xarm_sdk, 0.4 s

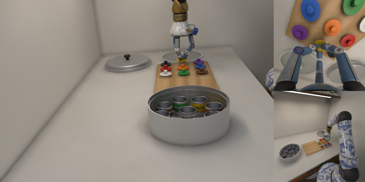R 513 -194 49, 0 -1 -100, 100 10 0, 9, tips 0 -11 146, 11 7 146, -12 7 146. Base. Camera 547 1025 388, 13 -92 -37, -99 -10 -10
arm.set_servo_cartesian([513.4, -194.4, 49.3, 179.9, 0.4, 95.6])
arm.set_gripper_position(53)
arm.move_thumb(0.0, -11.2, 146.1)
arm.move_index(10.6, 6.6, 145.9)
arm.move_middle(-11.7, 7.1, 146.2)
base.move(0.0, 0.0, 0.0)

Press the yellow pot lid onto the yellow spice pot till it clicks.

arm.set_servo_cartesian([507.8, -112.1, 73.8, 180.0, 0.3, 96.1])
arm.set_gripper_position(0)
arm.move_thumb(0.0, -0.3, 140.3)
arm.move_index(-2.0, -0.5, 138.2)
arm.move_middle(2.7, -1.8, 137.6)
base.move(0.0, 0.1, 0.0)
